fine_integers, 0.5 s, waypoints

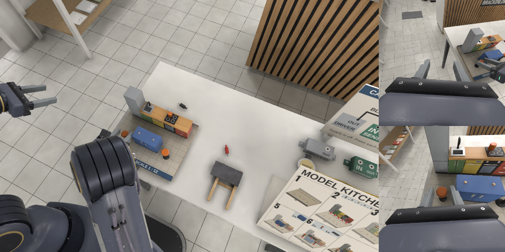R 440 152 890, 80 14 -59, 17 -99 0, 40. L 417 398 1029, 77 -28 -57, -34 -94 0, 59. Base. Camera 237 -212 1687, 38 18 -91, 43 -90 0
44006,15162,88987,-27226,-2297,-13825,4039,41731,39770,102917,26134,-4639,13581,5879,0,0,0

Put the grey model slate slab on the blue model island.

42516,10684,94279,-28041,197,-14215,4040,41711,39757,102931,26142,-4647,13585,5879,-8,13,0
